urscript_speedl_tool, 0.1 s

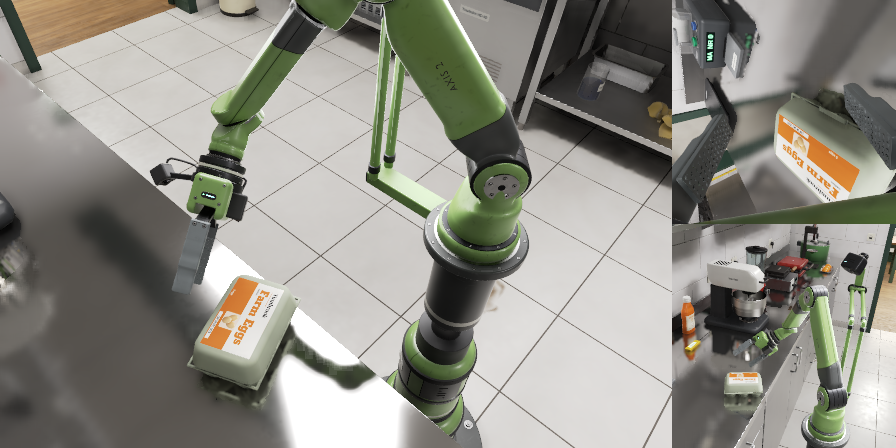R -188 555 422, -25 64 -73, -13 73 68, 104. Camera 672, 1 73 69, 100 -2 0

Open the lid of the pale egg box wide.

speedl(in_tool([-0.057, 0.051, 0.118, 0.00, 0.00, 0.00]), a=5)
rq_move(0)
